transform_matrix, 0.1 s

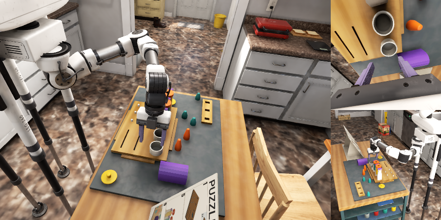R 655 -151 107, 0 -23 -97, 100 0 0, 67. Base. Camera 748 -619 672, -9 75 -66, 98 17 7
matrix: 0.002 1.000 0.004 0.655 0.974 -0.001 -0.229 -0.151 -0.229 0.005 -0.974 0.107; gripper: 0.067
base: 0.000 0.000 0.000

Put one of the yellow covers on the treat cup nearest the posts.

matrix: 0.002 1.000 0.003 0.623 0.992 -0.002 -0.124 -0.184 -0.124 0.003 -0.992 0.111
